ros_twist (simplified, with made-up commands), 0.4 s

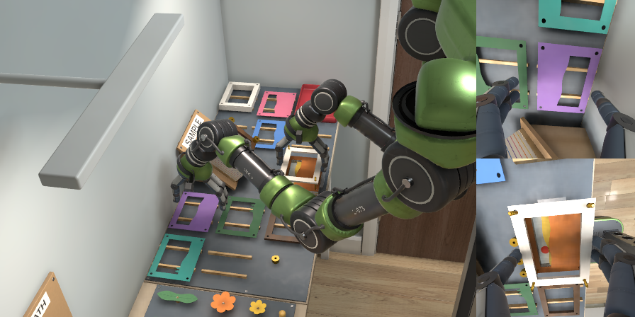R 375 -302 58, 0 0 -100, -100 -2 0, 104, tips 0 -61 146, 12 61 147, -12 61 147. L 615 -118 52, 0 0 -100, 100 2 0, 113, tips 0 66 146, 12 -64 147, -12 -64 147. Base. Camera 158 946 1128, 24 -74 -63, -97 -24 -8

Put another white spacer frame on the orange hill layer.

right_twist: {linear: {x: 0.000, y: 0.000, z: -0.049}, angular: {x: 0.00, y: 0.00, z: 0.00}}
right_gripper: {position: 0.089}
right_thumb: {thumb_x: 0.000, thumb_y: 0.000, thumb_z: 0.000}
right_index: {index_x: 0.000, index_y: 0.000, index_z: 0.000}
right_middle: {middle_x: 0.000, middle_y: 0.000, middle_z: 0.000}
left_twist: {linear: {x: 0.000, y: 0.000, z: 0.000}, angular: {x: 0.00, y: 0.00, z: 0.00}}
left_gripper: {position: 0.113}
left_thumb: {thumb_x: 0.000, thumb_y: 0.000, thumb_z: 0.000}
left_index: {index_x: 0.000, index_y: 0.000, index_z: 0.000}
left_middle: {middle_x: 0.000, middle_y: 0.000, middle_z: 0.000}
cmd_vel: {linear: {x: 0.000, y: 0.000}, angular: {z: 0.000}}
